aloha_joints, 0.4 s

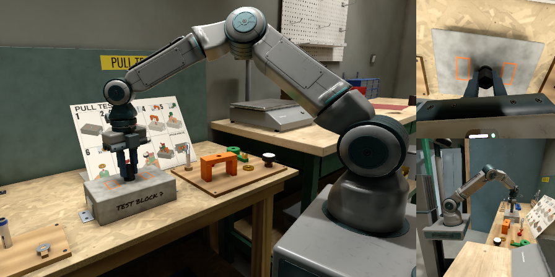R joints 0 46 38 82 -31 62 -136, 608 229 86, 1 0 -100, -2 -100 0, 24. Torso joints 461. Base. Camera -7 603 355, 62 -74 -25, -77 -64 -2
[0.005, 0.803, 0.662, 1.428, -0.535, 1.084, -2.367, 0.22, 0.461, 0.000, 0.000, 0.000]

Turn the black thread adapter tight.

[-0.108, 0.755, 0.466, 1.425, -0.374, 1.043, -1.601, 0.00, 0.461, 0.000, 0.000, 0.000]
